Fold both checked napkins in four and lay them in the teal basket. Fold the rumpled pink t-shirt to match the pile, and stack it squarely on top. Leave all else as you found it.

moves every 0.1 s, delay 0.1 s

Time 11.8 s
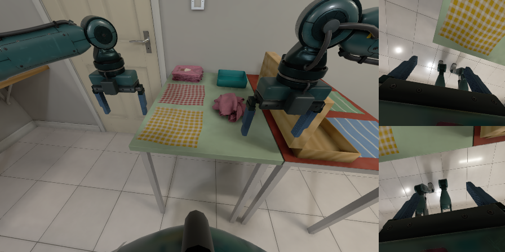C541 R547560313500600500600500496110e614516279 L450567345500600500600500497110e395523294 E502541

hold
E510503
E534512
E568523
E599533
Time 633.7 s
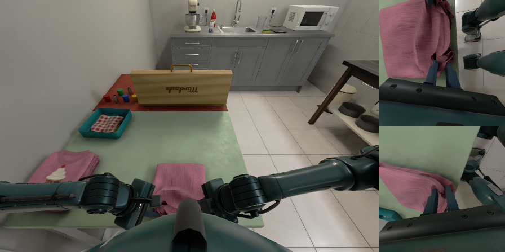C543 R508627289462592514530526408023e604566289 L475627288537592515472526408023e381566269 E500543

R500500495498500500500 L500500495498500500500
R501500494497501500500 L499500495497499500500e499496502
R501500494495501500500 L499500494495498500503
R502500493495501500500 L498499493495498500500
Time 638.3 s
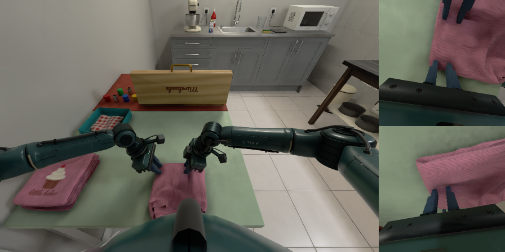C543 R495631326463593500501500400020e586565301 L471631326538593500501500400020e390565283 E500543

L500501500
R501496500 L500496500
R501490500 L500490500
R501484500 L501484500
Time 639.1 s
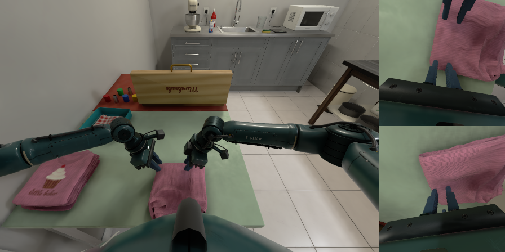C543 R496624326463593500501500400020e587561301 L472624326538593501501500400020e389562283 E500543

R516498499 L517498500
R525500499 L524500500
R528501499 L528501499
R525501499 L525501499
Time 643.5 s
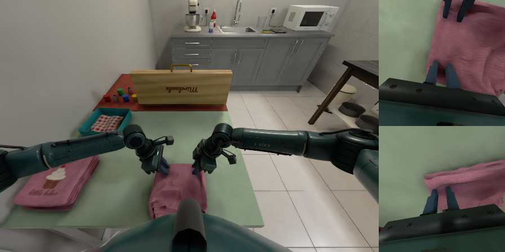C543 R503632325463593500501500400020e593564298 L479632325538593500501500400019e394567286 E500543

R500500492 L500501492
R500500491 L500501491
R500500490 L500500490e497497499
R500500489 L500500489
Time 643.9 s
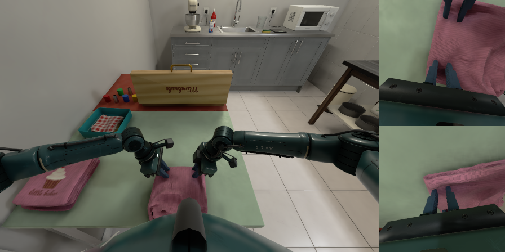C543 R503632322463593500501500400020e594564297 L479632322538593500501500400019e393567285 E500543

R500500488 L501500488
R500500487 L500501487
R500500486 L500500486
R500501485 L500500485
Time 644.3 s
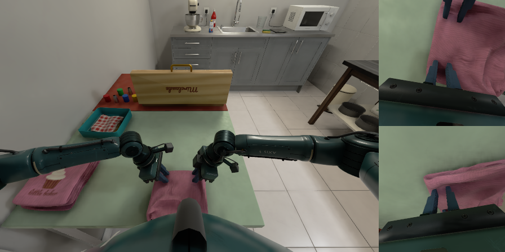C543 R503631317463593500501500400020e595564296 L479632317538593500501500400019e391566283 E500543

R500501485 L500501484
R500500490 L500501490
R500500496 L500500496
hold
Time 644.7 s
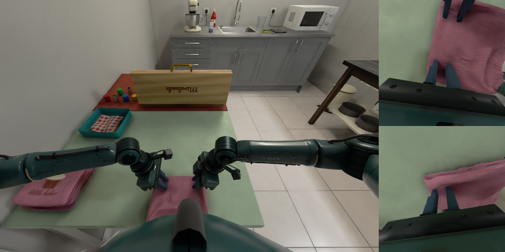C543 R504631311463593500501500400020e597565295 L479632311538593501501500400020e390567281 E500543

hold
hold
hold
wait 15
R500498500 L500498500
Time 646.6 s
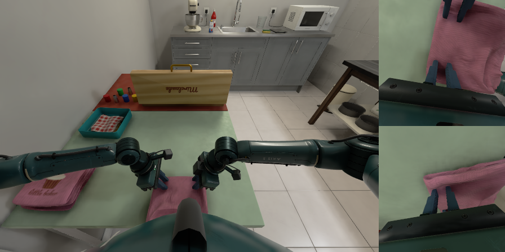C543 R504631311463593499501500400020e597565295 L479632311538593500501500400020e390567281 E500543

R500495500 L500495500
R500492500 L500492500
R501490500 L500491500
R501488500 L499489500
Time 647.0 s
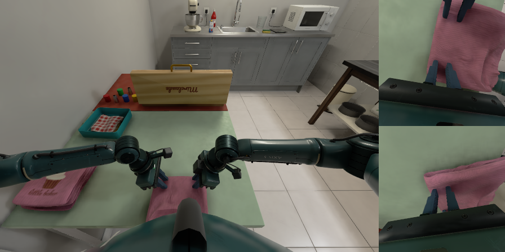C543 R504629311463593499501500400020e597564295 L479629311538593500501500400020e389566281 E500543

R501487500500500500508e502491502 L498487500500500500508
R501485500e503489502 L498485500
R502483500500500500511 L498483501500500500514
R503480502 L497480502
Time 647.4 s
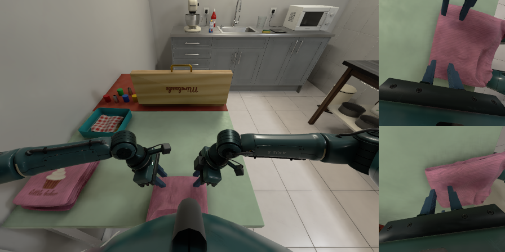C543 R504623311463593500501500400032e598561295 L478624311538593500501500400032e388564281 E500543

R504477502500500500507 L496476502500500500507
R505473503 L496473503
R506471503500500500508 L495471503500500500508
R506469504 L494469503
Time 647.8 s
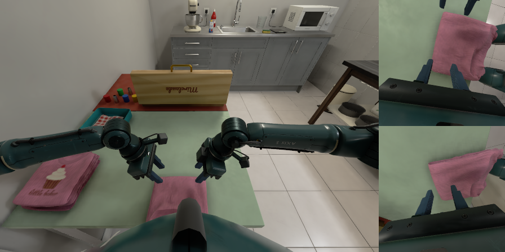C543 R506613312463593500501500400046e600556296 L476613312538593501501500400046e387560282 E500543

R505469503 L494469504
R503480502 L496481503
R501493501 L499494501
hold
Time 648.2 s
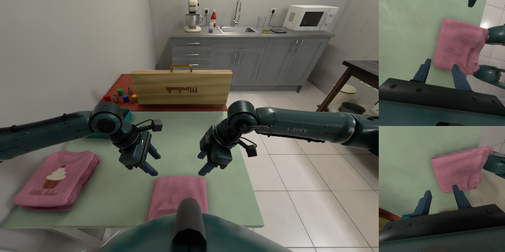C543 R508603313463593500501500400050e603551295 L474603313537593500501500400050e385555281 E500543

hold
B499500500
L500500500 B494499503
B485496507
B474493512
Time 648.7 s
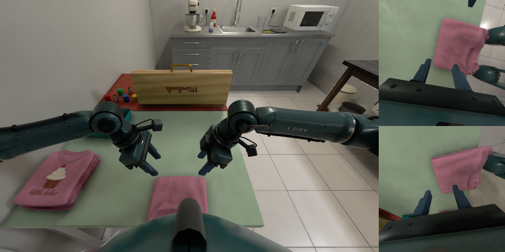C544 R508603313463593499501500400050e603551295 L474603313538593500501500400050e385555281 E500543

B463491517
B454489521
R500500499 B446486525
B440484528
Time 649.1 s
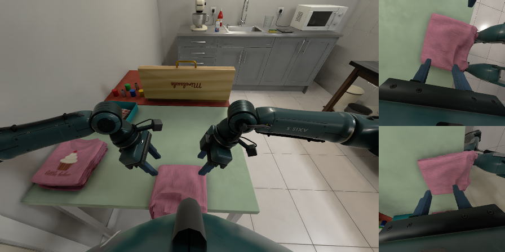C544 R508603313463593499501500400050e603551295 L474603313538593500501500400050e385555281 E500543

B436483530
B434483531
B434483531
B436483530
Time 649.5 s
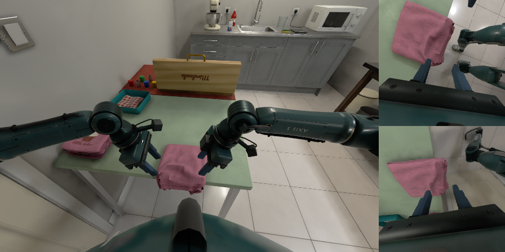C543 R508603313463593499501500400050e603551295 L474603313538593500501500400050e385555281 E500543

B439484528
B445485526
B451487523
B459490519
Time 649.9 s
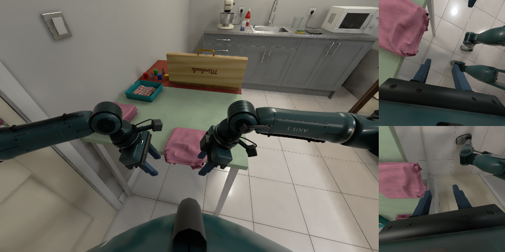C543 R508603313463593500501500400050e603551296 L474603313538593501501500400050e385555282 E500543

B469493515
B480495510
B491497504
hold
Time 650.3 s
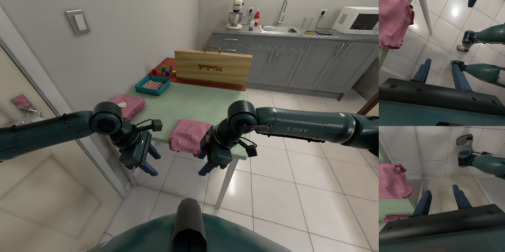C543 R508603313463593500501500400050e603551296 L474603313538593501501500400050e385555282 E500543

hold
L500500500
hold
hold
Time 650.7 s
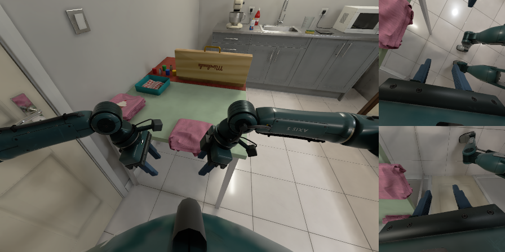C543 R508603313463593500501500400050e603551295 L474603313538593500501500400050e385555281 E500543

hold
hold
R500502500 L500502500
R500508500e500508500 L500508500e500508500
R500515500e500515500 L500515500e500515500
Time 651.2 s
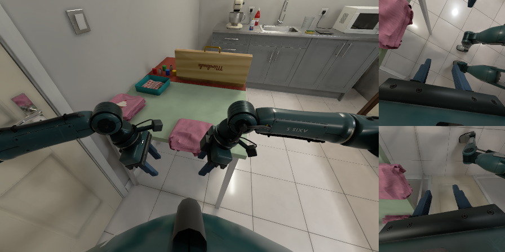C543 R508603313463593500501500400050e603551295 L474604313538593501501500400050e385555282 E500543

R500520500e500520500 L500521500e500520500
R500524500e500522500 L500524500e500522500
R500527500e500525500 L500526500e500524499
R500524500e500523500 L500524500e500523500
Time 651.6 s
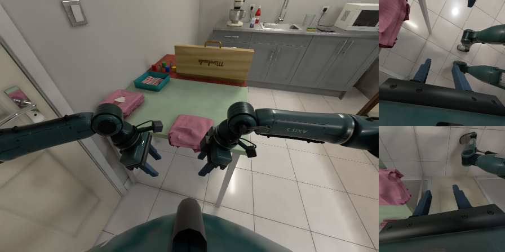C543 R508604313463593500501500400050e603550295 L474605313538593500501500400050e385554281 E500543

R500522500e500522500 L500522500e500522500
R500522500e500522500 L500522500e500522500
R500522500e500522500 L500522500e500522500
R500521500e500521500 L500522500e500522500
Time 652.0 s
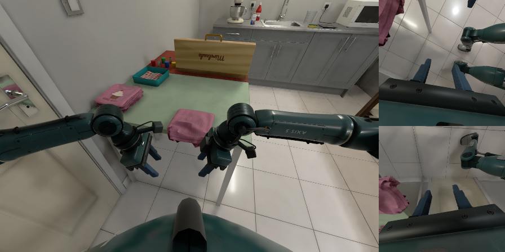C543 R508605313463593500501500400050e603550295 L474605313538593500501500400050e385554281 E500543

R500520500e500521500 L500521500e500521500
R500520500e500521500 L500520500e500521500
R500521500e500521500 L500520500e500521500
R500521500e500521500 L500521500e500521500
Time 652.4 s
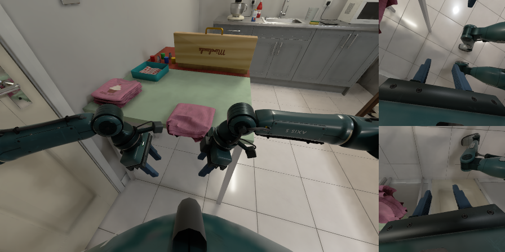C543 R508605313463593500501500400050e603550295 L474605313538593501501500400050e385554281 E500543

R500520500e500520500 L500520500e500520500
R500520500e500520500 L500520500e500520500
R500518500e500519500 L500518500e500519500
R500513500e500516501 L499513500e499517500
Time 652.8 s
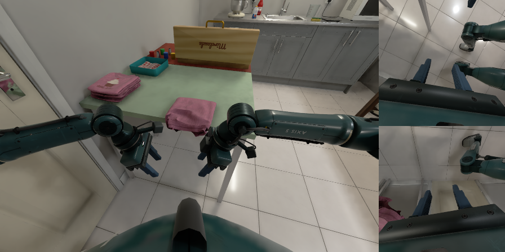C543 R508605313463593500501500400050e603551295 L474605313538593500501500400050e385555281 E500543

R500506500e500508501 L500506500
Re501503500 L500502500
R500500500
hold
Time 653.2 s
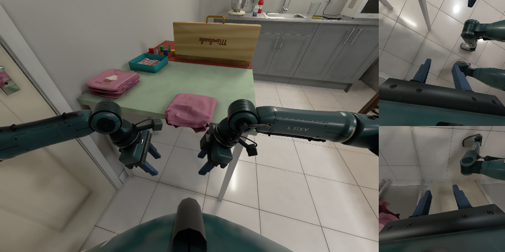C543 R508603313462593500501500400050e603550295 L474603313538593501501500400050e385555282 E500543

hold
R501500503506502502503 L498499505506501503503
R502499506512503504507 L496498510512502506506
R502498507515503505500 L495497512515503508500
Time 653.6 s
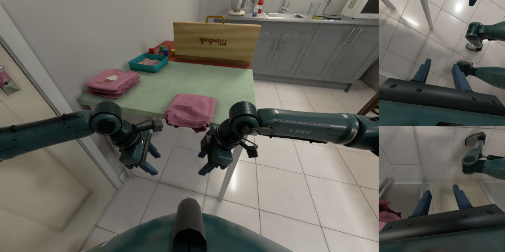C543 R508603314461592505499506400056e603551295 L474603314535594505500506400054e385554282 E500543

R502498507515504505503 L495498512515503508504
R502498507515504505500 L496498512515502508500
R502498507515504505503 L497498511515502508503
R502499507515504505500 L497499511515503508500
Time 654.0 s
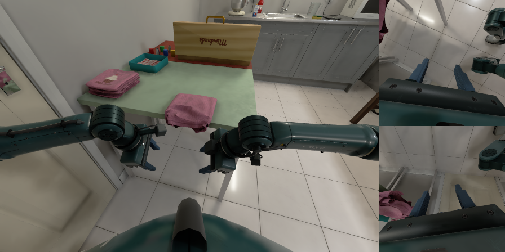C543 R509602317455585527493527404063e608552290 L472602320524594525494527404063e386553283 E500543

R502499507515504504504 L498499511515503508503
R502499507515503504500 L499498511515502508500
R502498508515503505503 L500498511515502507504
R502498508515504505500 L500498511515503507500
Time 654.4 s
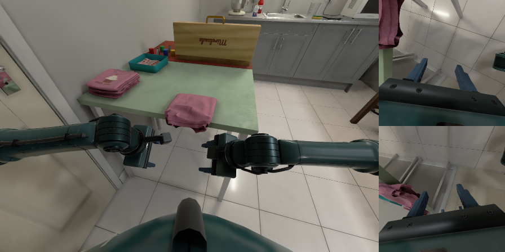C543 R510601320451574547486546412070e612557286 L471601324515588544486546412070e388554285 E500543

R501498507515504505503 L501499510515502507503
R502499506512501503500 L502500508512500505500
R501499505509498501500e503516487 L502500506508498503500
R498499504507497500500e499533479 L501499505506497502500
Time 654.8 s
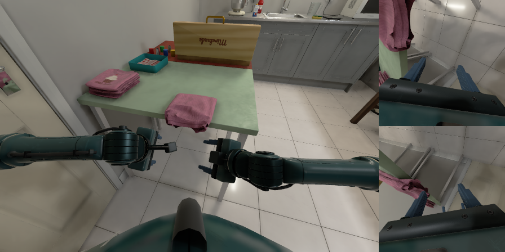C543 R510601323448560561480561423073e614563281 L472601328509579560480561423073e391556288 E500543

R500500504506497500500e495549467 L501499505507496501500
R501501504507497500500e489557458 L501500505507496501500
R503502505508497499503e484555454 L502500506507496501503
R503501505508497499505e481546457 L502499507508495501505
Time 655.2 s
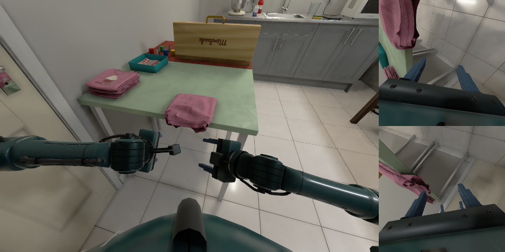C543 R510600324445554564483568428073e612581268 L472600330504573568483568428073e394558290 E500543

R502501506509497500500e481536461 L503499507510495501500
R501500508512496500503e484527466 L504500509512494502503
R501500509513495500500e489518473 L504499510513493502500
R501500509513495500503e494510481 L505499510513493502503
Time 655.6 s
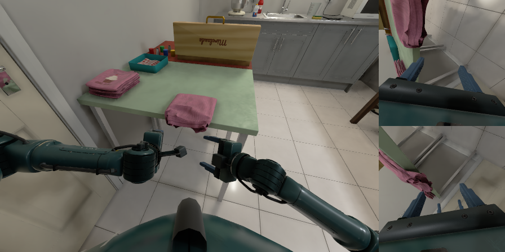C543 R510600327442544568487578438081e605597252 L474600334497562579487578439081e399561292 E500543

R499499508513495500500e498504487 L505500510513493502500
R499499509513495500503e500501492 L506499510513493502503
R499499509512495500500e500501494 L506499509512493502500
R499500509512495501503e499502495 L507500509512493502503
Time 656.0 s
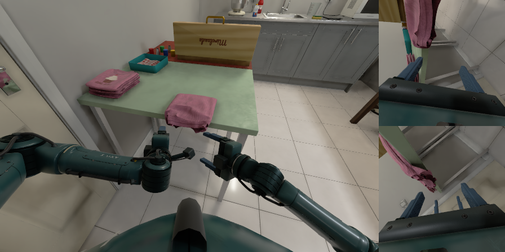C543 R510600331436530571490588453087e603599246 L476600338486545588490588453087e407566296 E500543

R498500509512495501500e499501497 L507500509513493501500
R499499509512495500500e500500500 L508500509513493502500
R499499506509496500500e500500501 L506499506509495501500
R500500503
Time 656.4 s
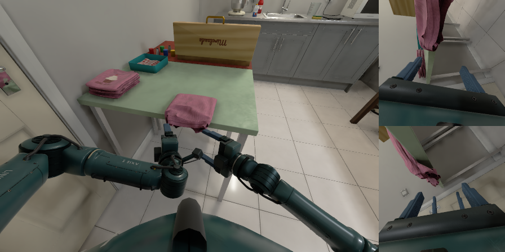C543 R510600335431518570492595469090e603600245 L479600342476528593492595469090e417570299 E500543

hold
hold
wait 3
L499500501
hold
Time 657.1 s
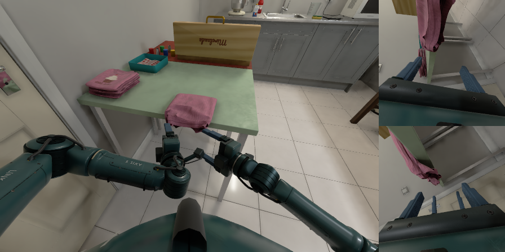C543 R510600335431516570492595470090e603600245 L479599342476527593493595470090e419570299 E500543

hold
hold
R500497506501502499500 L501498507501501500500
R501495511502504498503 L502496515502502499504e498492503
R501494514503505498500e483511500 L502495518503502499500
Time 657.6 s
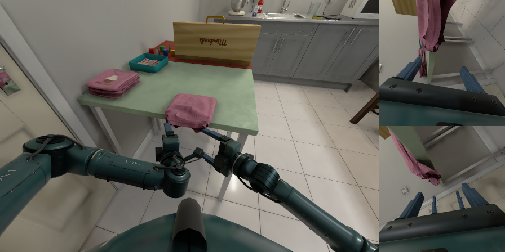C543 R510599336431516571492595471090e602600245 L479599343476527593492595471090e418570299 E500543

R501495514503505498500e481512499 L501495518503502499504
R501496514502505498500e481512500 L502496517503503498500
R502497513502504498500e483509501 L502497516503503498500
R502498514e488505504 L502498516
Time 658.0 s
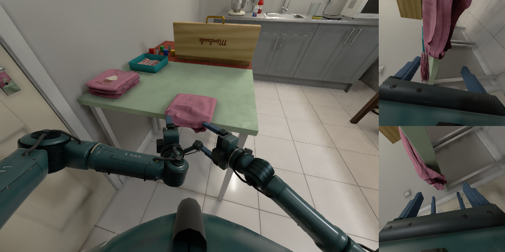C543 R510597342437516576493597475093e595605246 L480597351480523595493597475096e417567300 E500543

R502499514501501499500 L502498516
R503498515 L503499515
R503499514e497500509 L502499515
R503499514e496501509 L502499515
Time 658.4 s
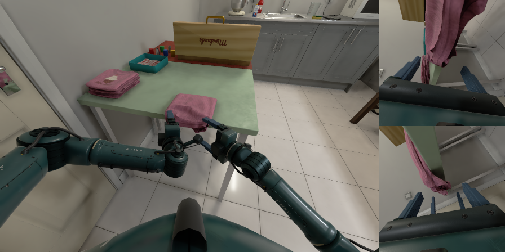C543 R511596348439515578494597477093e592606249 L481597358482522596494597477096e418566301 E500543

R502500514e496500509 L503499514
R503499514e495500509 L503499513
R503500514e494500508 L503499514
R503500515e497499510 L502500514
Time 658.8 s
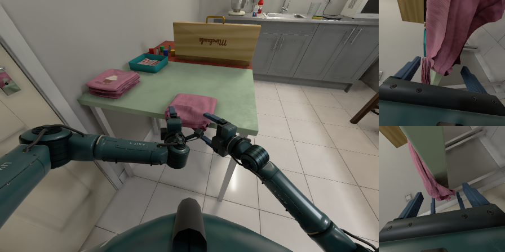C543 R512596354439515578494597477093e590606252 L482596364482522596494597477096e420565302 E500543

R504499514 L503500512
R503500508 L502500507
R501500503
hold
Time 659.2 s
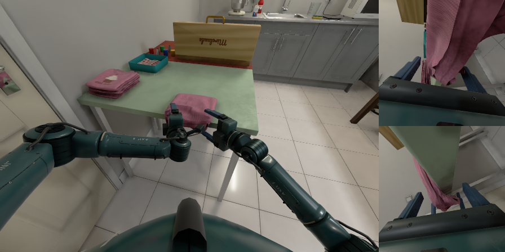C543 R513596359439515578494597477093e590605256 L483596369482522596494597477096e421564303 E500543

hold
hold
R499499500500500501495 L500499500500500500494
R499498500 L500498500
R499497500500500500494 L500497499500500500494
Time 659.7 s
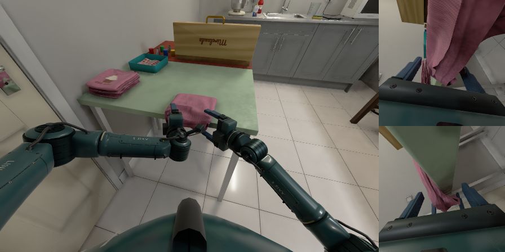C543 R513596359439515578494597477088e590605256 L483596369482522596494597477090e421564303 E500543

R499496500 L499497499
R499497500500500500494 L499497499500500500494
R499497500 L500497499
R499497499500500500493 L500497499500500500493
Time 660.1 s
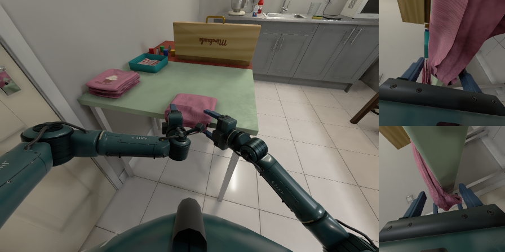C543 R512594359439515578494597477078e589605257 L483594368482522596494597477079e421564303 E500543

R499497499 L500497499
R499498499500500500495 L500497499500500500494
R499497499 L500497498
R499497499500500500495 L500497498500500500495
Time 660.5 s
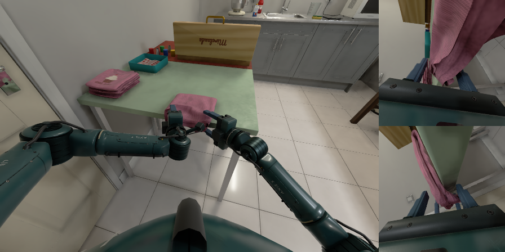C543 R512593359439515578494597477066e589605257 L483593368482522596494597476066e420563303 E500543

R499497498 L499497499
R500497498500500500495 L499497499500500500494
R500497498 L499497498
R499498499500500500494 L500496498500500500495
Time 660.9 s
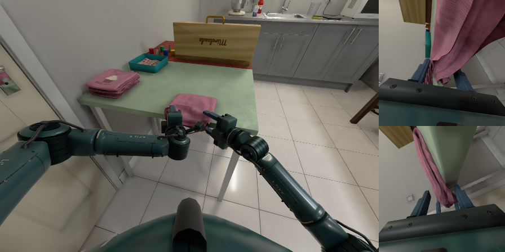C543 R512592358439515578494597477056e588605257 L482592367482522596494597476055e420563303 E500543

R499498499 L499496498
R499498499
hold
hold
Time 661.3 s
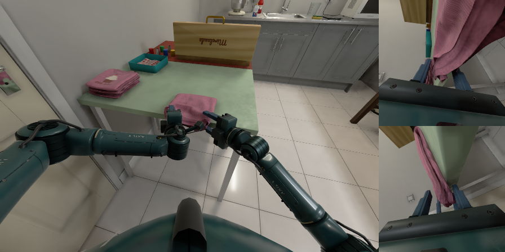C543 R511591358439515578494597477050e588605256 L482591366482522596494597476050e419562303 E500543

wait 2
R500501500500500500494 L501501499500500500494
R501502499 L501502499
R501503499 L501503498
R500503499500500500494 L501502498500500500494
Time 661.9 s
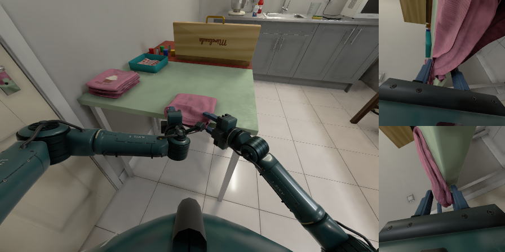C543 R512591358439515578494597477044e588606256 L482591366482522596494597476044e419562303 E500543

R500503499 L501502498
R500502499500500500494 L501502499500500500494
R500502500
R500502500500500500494 L500501499500500500494
